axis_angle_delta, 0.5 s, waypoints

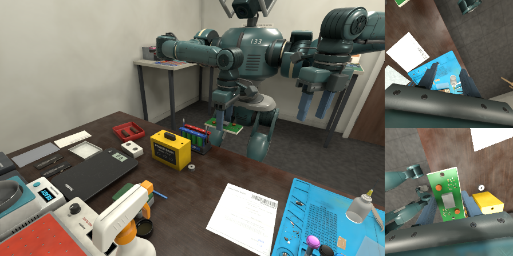R 423 87 145, 1 0 -100, 100 0 1, 55. L 403 324 231, 0 0 -100, -76 65 0, 50. Base. Camera 950 316 436, -72 -49 -48, -57 82 0

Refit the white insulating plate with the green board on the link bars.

right position: 0.0 -9.8 -0.1; rotation: -0.61 0.78 -0.17 0.2; gripper: 4.6
left position: 0.0 0.0 0.0
base: 0.0 0.0 0.0
